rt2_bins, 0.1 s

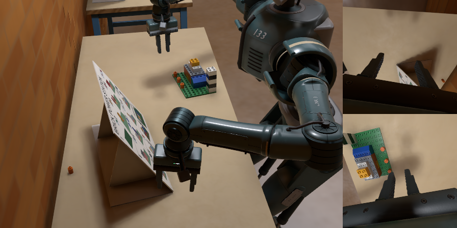R 373 -379 170, 0 0 -100, 98 21 0, 23. L 404 384 178, 7 -13 -99, 98 -18 9, 70. Base. Camera 459 1208 977, -5 -82 -58, -99 10 -4

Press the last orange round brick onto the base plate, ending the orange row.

0 128 128 128 128 128 128 202 139 129 132 112 123 142 71 128 128 128
